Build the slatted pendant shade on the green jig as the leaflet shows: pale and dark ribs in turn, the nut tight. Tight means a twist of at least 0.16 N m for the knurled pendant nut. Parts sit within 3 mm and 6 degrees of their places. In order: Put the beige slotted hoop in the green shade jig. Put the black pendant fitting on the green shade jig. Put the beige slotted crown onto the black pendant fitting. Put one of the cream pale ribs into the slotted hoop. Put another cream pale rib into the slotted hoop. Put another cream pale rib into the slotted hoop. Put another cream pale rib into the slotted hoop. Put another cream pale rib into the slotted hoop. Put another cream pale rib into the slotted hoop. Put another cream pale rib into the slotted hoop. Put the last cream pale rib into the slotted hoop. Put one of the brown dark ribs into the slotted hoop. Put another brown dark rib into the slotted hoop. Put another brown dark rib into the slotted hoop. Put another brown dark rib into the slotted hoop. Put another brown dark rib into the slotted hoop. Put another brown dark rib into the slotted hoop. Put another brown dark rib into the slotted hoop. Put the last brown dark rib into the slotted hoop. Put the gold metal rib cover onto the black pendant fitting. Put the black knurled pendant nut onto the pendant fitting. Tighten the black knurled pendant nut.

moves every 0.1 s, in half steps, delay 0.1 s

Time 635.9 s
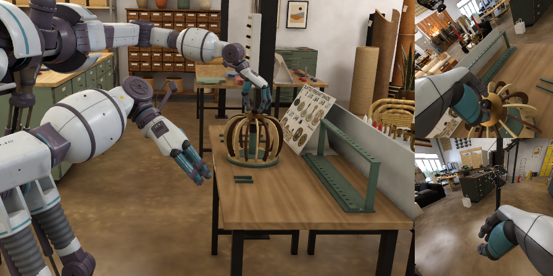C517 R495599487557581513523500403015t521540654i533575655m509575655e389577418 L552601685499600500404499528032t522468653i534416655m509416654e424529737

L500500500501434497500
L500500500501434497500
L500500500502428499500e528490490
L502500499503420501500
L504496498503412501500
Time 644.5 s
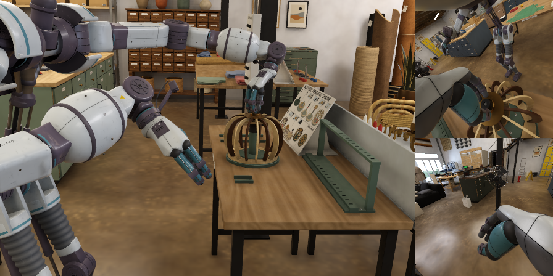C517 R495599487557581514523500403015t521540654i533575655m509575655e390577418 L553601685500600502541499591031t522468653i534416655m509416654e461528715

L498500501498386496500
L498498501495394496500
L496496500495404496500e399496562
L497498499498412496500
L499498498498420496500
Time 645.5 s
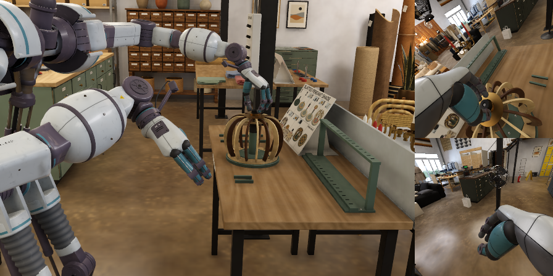C517 R495599487557581514523500403015t521540654i533575655m509575655e389577418 L553601685499600500412499548031t522468653i534416655m509416654e427528736

L499500498501438497500
L500500500502434499500
L502500499502432499500
L502498499502430499500
L500500500502424499500e537488485
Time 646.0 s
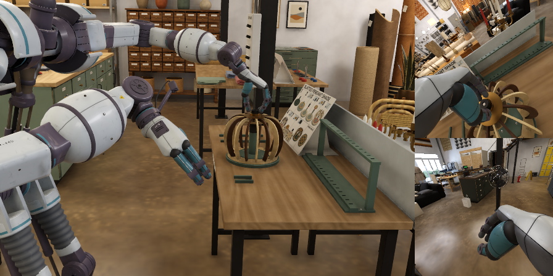C517 R495599487557581513523500403015t521540654i533575655m509575655e390577418 L553601685499600500400499490031t522468653i534416655m509416654e425529737

L502500499502416499500
L503498501504406500500
L502502499504396503500
L504500498503390501500e600484441
L502502499504388503500
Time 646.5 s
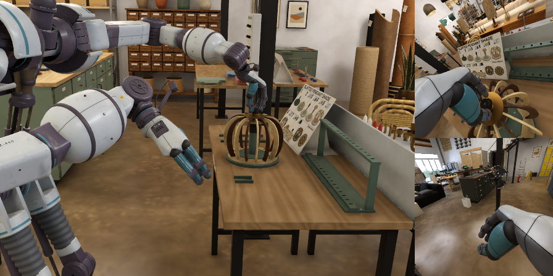C517 R495599487557581513523500403015t521540654i533575655m509575655e390577418 L553601685500600498449498414031t522468653i534416655m509416654e444525727

L503498501504388503500e601486426
L501502502505388504500
L503498501505396504500
L502500499505408504500
L500500500504434503500e544506459
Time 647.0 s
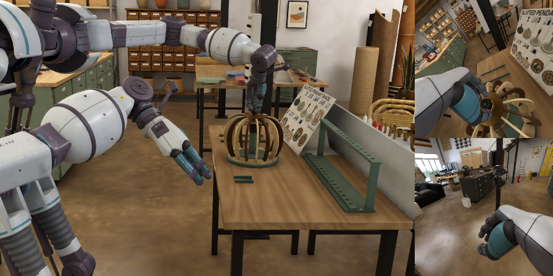C517 R495599487557581513523500403015t521540654i533575655m509575655e390577418 L553601685501600499534499406031t522468653i534416655m509416654e462525713

L500500500502468504500
hold
hold
L498500501
hold
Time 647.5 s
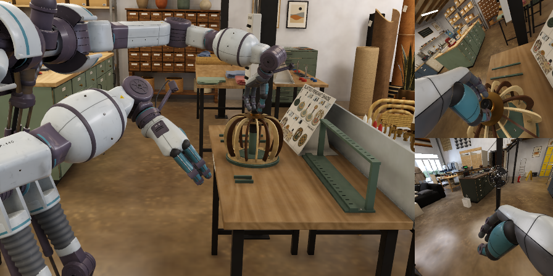C517 R495599487557581513523500403015t521540654i533575655m509575655e390577418 L553601685499600500553500415031t522468653i534416655m509416654e468526708

hold
L498500501t500498500i500502500m500501500
L496498502t500495500i500505500m500504500
Li500505500
Lt500499500i500505500m500504500
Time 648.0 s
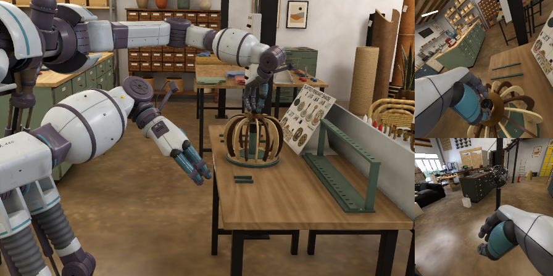C517 R495599487557581513523500403015t521540654i533575655m509575655e390577418 L553601685499600500553500415025t522465653i534421655m509420654e467526708

Lt500501500i500505500m500504500
Li500501500m500504501
L500502500499504498500m500504500
L500502500499520498500m500505500
L500500500500538500500t500492499i499505499m500503499
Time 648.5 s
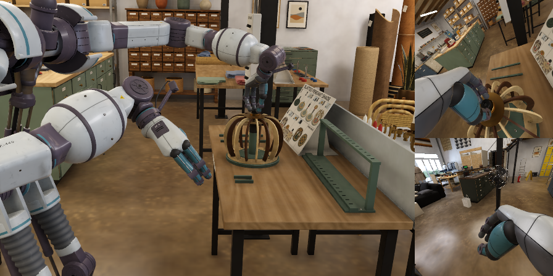C517 R495599487557581513523500403015t521540654i533575655m509575655e390577418 L553601685500600500551500414023t522466654i534422655m509424655e467526709

L500500500500554500500t501478494i498512497m500508496
L500500500500564500500t503466488i497518494m499514493e463488533
L500500500499560498500t504464486i497519493m499516492
L498500501499550498500t504464486i497521492m499517492
L498502501500530500500
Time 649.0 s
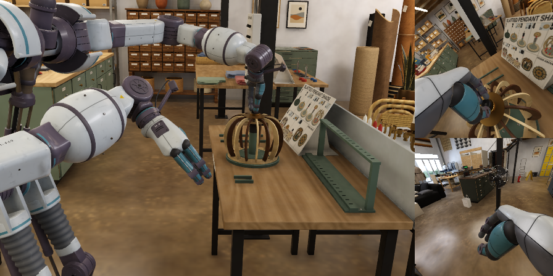C517 R494599487557581514523500403015t521540654i533575655m509575655e389577418 L552601685499600500499500400016t522461653i534424655m509426654e457524717

hold
Lm498518491
Lt503470489i496519493m498517492
L501504502500502500500t503475491i496517494m499515493
L501508502500518500500t503485494i497511496m500509495
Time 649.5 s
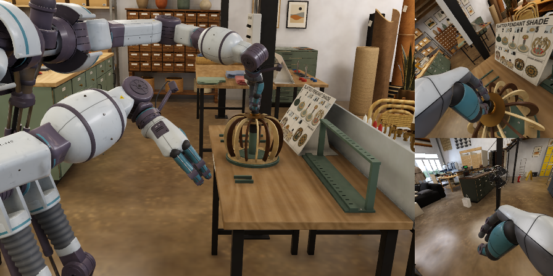C517 R495599487557581514523500403015t521540654i533575655m509575655e390577418 L552600685499600500494500400003t521453651i534429653m508429654e456524718

L500510500500538500500
L500510500500554500500t503482493i498510496m500510494
L501510502498562501500
L500510500498560501500t503481492i498511496m500511494
L500510500498550501500e456504528
